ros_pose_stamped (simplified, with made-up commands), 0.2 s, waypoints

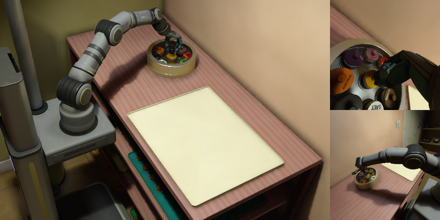R 631 237 88, -1 0 -100, 96 -28 -1, 27, tips 12 15 105, 18 55 106, 3 55 105. Base. Camera -244 -1098 1141, 40 62 -67, 86 -50 5
pose: {position: {x: 0.6313, y: 0.2375, z: 0.0882}, orientation: {x: -0.800, y: -0.599, z: 0.003, w: 0.001}}
gripper: {position: 0.0271}
thumb: {thumb_x: 0.0121, thumb_y: 0.0152, thumb_z: 0.1051}
index: {index_x: 0.0175, index_y: 0.0546, index_z: 0.1056}
middle: {middle_x: 0.0031, middle_y: 0.0551, middle_z: 0.1051}
base: {forward: 0.0000, left: 0.0000, turn_left: 0.000}

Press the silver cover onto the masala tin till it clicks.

pose: {position: {x: 0.6252, y: 0.2341, z: 0.1235}, orientation: {x: -0.800, y: -0.600, z: 0.003, w: 0.001}}
gripper: {position: 0.0348}
thumb: {thumb_x: 0.0121, thumb_y: 0.0112, thumb_z: 0.1041}
index: {index_x: 0.0175, index_y: 0.0626, index_z: 0.1056}
middle: {middle_x: 0.0031, middle_y: 0.0622, middle_z: 0.1051}
base: {forward: -0.0001, left: -0.0001, turn_left: 0.000}
